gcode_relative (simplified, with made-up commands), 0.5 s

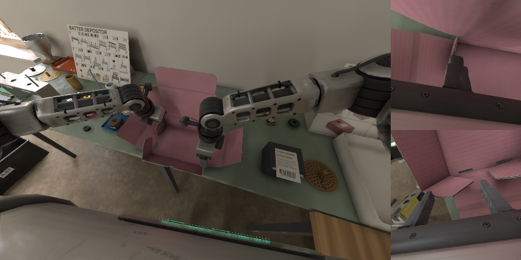R 334 5 94, -1 0 -100, 99 -14 -1, 78. L 462 225 88, 38 -6 -92, -15 -99 0, 0. Base. Head 9 54. Camera 111 11 536, 58 9 -81, 15 -99 0

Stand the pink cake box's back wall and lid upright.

T1 G91 G1 X41.3 Y-6.2 Z-6.0 A0.1 B-0.1 C0.1 S63.3
